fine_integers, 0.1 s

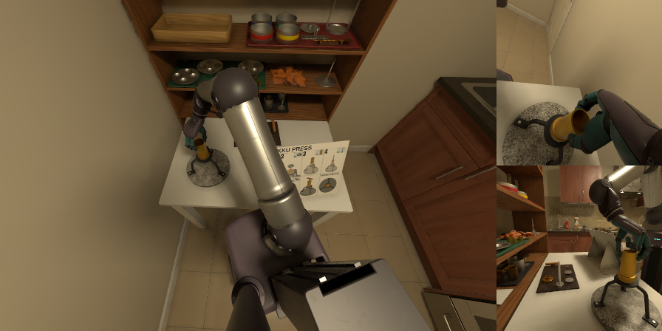R 543 200 222, 0 0 -100, -54 84 0, 43, tips 15 18 124, 24 76 125, 6 76 125, -10 40 63, -21 39 57. Base. Camera 8 134 834, 49 -16 -86, -31 -95 0
54299,19951,22209,8787,-30130,-42,4310,1492,1773,12419,2364,7578,12518,646,7590,12501,-982,4019,6336,-2093,3948,5689,0,0,0

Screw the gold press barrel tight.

54301,20008,22214,5466,-30969,42,2785,1699,4036,11919,2245,6398,12304,546,6290,12201,-988,4047,6123,-2043,3972,5571,0,4,0
